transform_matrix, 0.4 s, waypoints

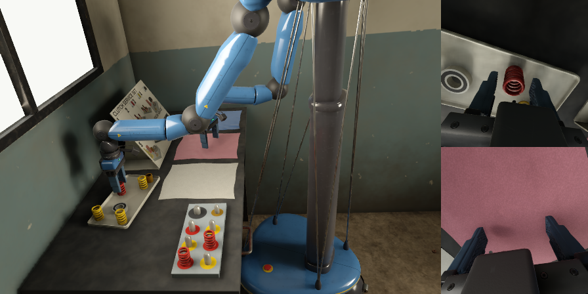R 390 10 830, 0 0 -100, 0 -100 0, 94. L 542 451 845, 0 0 -100, 37 -93 0, 52. Base. Camera -333 1206 1545, 43 -77 -48, -89 -44 -9
right matrix: 1.000 0.000 0.000 0.390 0.000 -1.000 0.000 0.010 0.000 0.000 -1.000 0.830; gripper: 0.094
left matrix: 0.929 0.370 0.000 0.542 0.370 -0.929 0.001 0.451 0.001 -0.001 -1.000 0.845; gripper: 0.052
base: 0.000 0.000 0.000

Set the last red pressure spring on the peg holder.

left matrix: 0.929 0.370 0.000 0.542 0.370 -0.929 0.001 0.451 0.000 -0.001 -1.000 0.827
